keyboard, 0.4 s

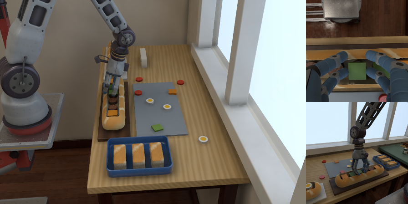R -187 693 1197, -29 96 -3, -9 0 100, 32, tips 18 -24 146, 18 24 147, -18 26 147, -18 -25 147. Base. Camera 779, 0 54 84, 100 0 0

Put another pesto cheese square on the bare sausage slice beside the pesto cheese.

> f2 x1
